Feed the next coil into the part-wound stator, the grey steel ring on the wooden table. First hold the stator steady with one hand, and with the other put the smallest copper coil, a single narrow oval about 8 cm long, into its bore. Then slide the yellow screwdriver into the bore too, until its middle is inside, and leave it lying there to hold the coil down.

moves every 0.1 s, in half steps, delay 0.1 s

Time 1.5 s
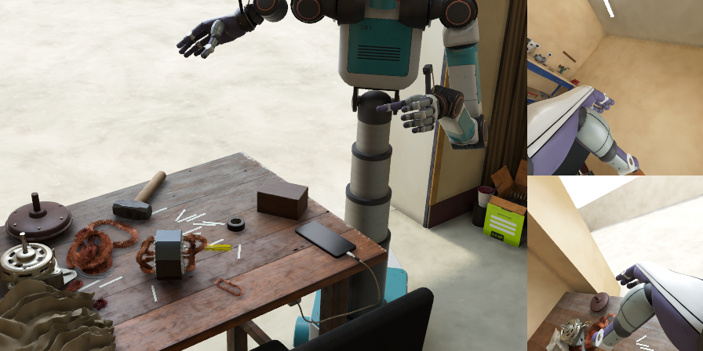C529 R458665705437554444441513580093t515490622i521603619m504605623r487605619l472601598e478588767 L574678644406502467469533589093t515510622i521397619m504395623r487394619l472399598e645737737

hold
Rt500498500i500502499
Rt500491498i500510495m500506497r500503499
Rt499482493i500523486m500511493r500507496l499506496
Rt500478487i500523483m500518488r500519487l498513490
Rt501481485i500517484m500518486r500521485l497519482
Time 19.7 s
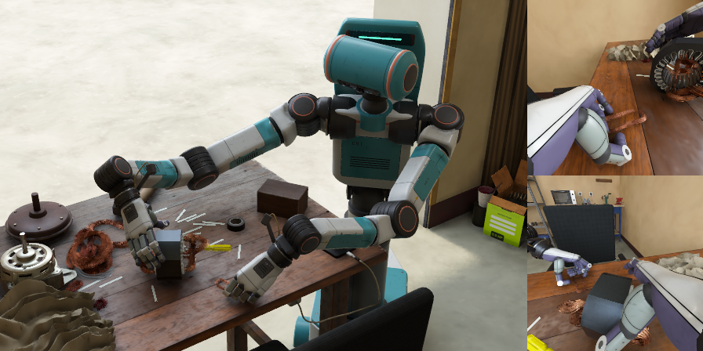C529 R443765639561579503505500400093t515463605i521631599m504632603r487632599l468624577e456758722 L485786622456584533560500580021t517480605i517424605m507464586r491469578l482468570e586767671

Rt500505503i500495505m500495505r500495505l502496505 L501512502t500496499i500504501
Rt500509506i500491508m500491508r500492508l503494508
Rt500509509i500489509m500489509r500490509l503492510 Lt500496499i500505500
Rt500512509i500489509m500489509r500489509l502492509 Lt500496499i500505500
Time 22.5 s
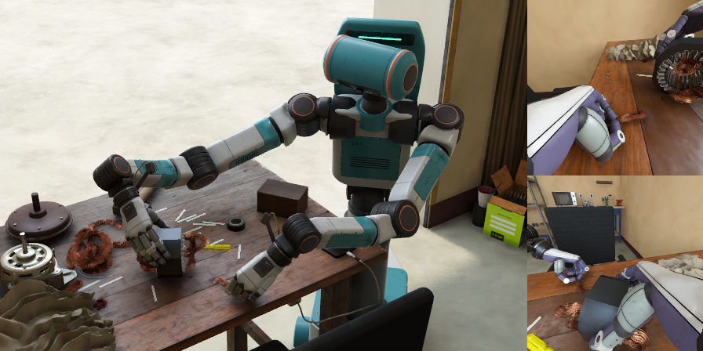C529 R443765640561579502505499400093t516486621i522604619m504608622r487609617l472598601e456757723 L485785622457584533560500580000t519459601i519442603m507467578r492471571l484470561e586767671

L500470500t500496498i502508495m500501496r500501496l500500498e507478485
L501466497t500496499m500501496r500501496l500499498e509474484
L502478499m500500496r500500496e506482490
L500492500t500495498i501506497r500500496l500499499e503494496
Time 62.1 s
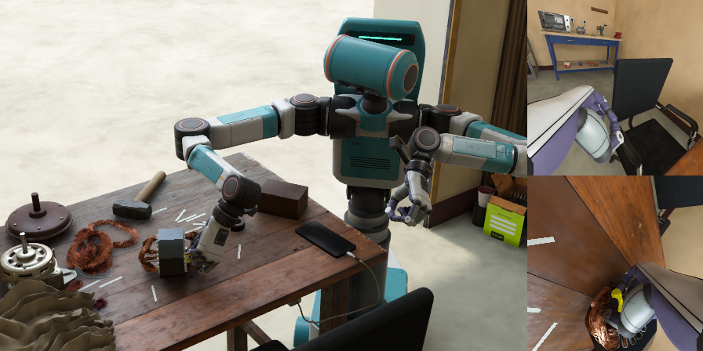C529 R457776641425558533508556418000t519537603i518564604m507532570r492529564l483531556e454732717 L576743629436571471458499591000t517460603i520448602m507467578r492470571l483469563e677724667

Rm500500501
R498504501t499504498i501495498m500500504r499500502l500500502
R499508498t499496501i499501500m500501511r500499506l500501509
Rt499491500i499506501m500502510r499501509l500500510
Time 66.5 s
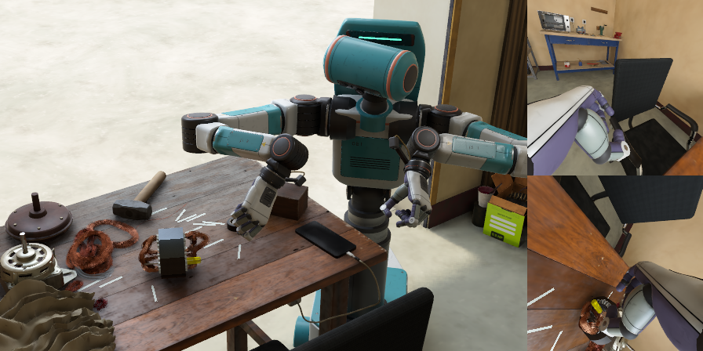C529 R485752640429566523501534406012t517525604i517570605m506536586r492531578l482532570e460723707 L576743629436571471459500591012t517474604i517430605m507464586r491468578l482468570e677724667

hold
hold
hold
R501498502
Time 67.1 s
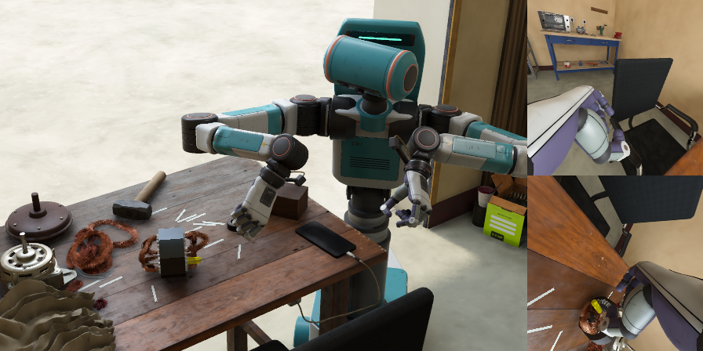C529 R485752640429566523501534406012t517525604i517570605m506536586r492531578l482532570e460722707 L576743629436571471458500591012t517474604i517430605m507464586r491468578l482468570e677724667

L500498500
done
